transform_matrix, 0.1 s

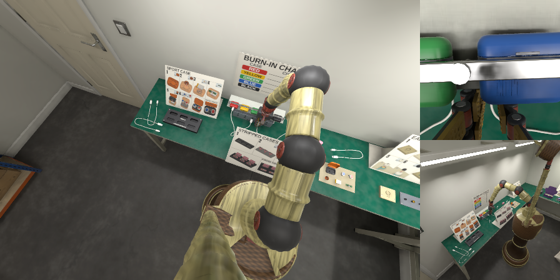R 648 66 48, -1 0 -100, 1 -100 0, 15. Base. Camera 34 213 1093, 33 13 -93, 35 -94 0
matrix: 1.000 0.009 -0.005 0.648 0.009 -1.000 -0.004 0.066 -0.005 0.003 -1.000 0.048; gripper: 0.015
base: 0.000 0.000 0.000

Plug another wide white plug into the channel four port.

matrix: 1.000 0.009 -0.003 0.648 0.009 -1.000 -0.003 0.066 -0.003 0.003 -1.000 0.048; gripper: 0.008
